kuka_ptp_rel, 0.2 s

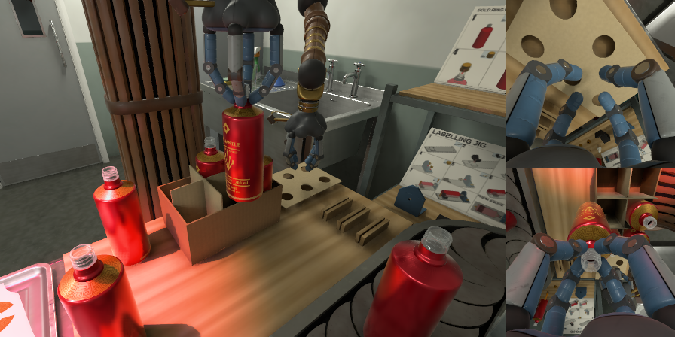R joints 24 81 -111 103 75 -72 -56, 592 -3 397, 0 0 -100, -75 67 0, 20, tips 0 -19 177, 20 0 178, 1 20 177, -19 0 177. L joints 79 48 -130 96 38 -66 48, 457 306 107, 0 0 -100, -100 -6 0, 42, tips 0 30 179, 30 0 179, 0 -31 179, -31 0 179. Torso joints 688. Base. Camera 1022 -261 519, -73 48 -49, 54 84 1

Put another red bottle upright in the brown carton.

R: PTP_REL {A1 0.18, A2 -0.85, A3 -1.63, A4 2.25, A5 -1.90, A6 0.04, A7 2.74}
R: GRIP(4.9)
L: PTP_REL {A1 0.01, A2 -0.10, A3 -0.10, A4 -0.19, A5 -0.11, A6 0.17, A7 -0.01}
SET_torso({t1 1.9})
